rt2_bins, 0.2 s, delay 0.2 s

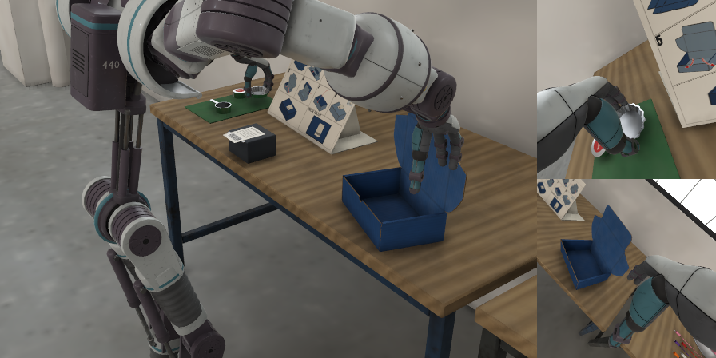R 382 -557 1107, 0 0 -100, 96 29 0, 119, tips 21 -14 151, 30 130 153, 6 131 155. L 744 642 857, 1 1 -100, -98 -19 -1, 80, tips 22 -9 153, 30 -109 155, 6 -108 154. Base. Camera -579 -1381 1741, 49 73 -47, 82 -57 -2

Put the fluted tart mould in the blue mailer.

0 128 128 128 128 128 128 0 128 128 128 128 128 128 128 128 128 128 128 128 128 128 128 116 128 128 128 128 128 128 128 128 128 128 128 128
